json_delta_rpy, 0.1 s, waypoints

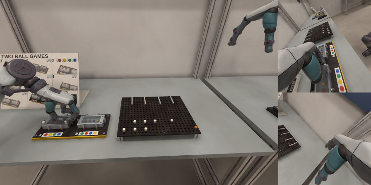R 601 -676 1138, 0 0 -100, 100 0 0, 119, tips 21 -14 152, 30 130 154, 6 130 155. L 778 89 842, -14 4 -99, 14 99 2, 0, tips 24 -44 133, 27 -69 135, 9 -56 78. Base. Head -23 31. Camera 261 -36 1246, 79 -34 -52, -39 -92 0

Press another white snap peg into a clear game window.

{"right": {"position": {"x": 1.1, "y": -0.3, "z": -0.5}, "rotation": {"roll": 0.1, "pitch": 0.1, "yaw": 0.0}, "thumb": {"thumb_x": -0.1, "thumb_y": 0.1, "thumb_z": 0.0}}, "left": {"position": {"x": 0.4, "y": 0.1, "z": -11.4}, "rotation": {"roll": 0.1, "pitch": -0.3, "yaw": 0.1}, "thumb": {"thumb_x": 1.3, "thumb_y": -8.5, "thumb_z": -3.8}, "index": {"index_x": 1.1, "index_y": 6.6, "index_z": -2.9}, "middle": {"middle_x": 0.0, "middle_y": 0.0, "middle_z": 0.3}}, "base": {"forward": -0.4, "left": 0.0, "turn_left": 0.0}, "head": {"pan": 0.2, "tilt": 0.8}}
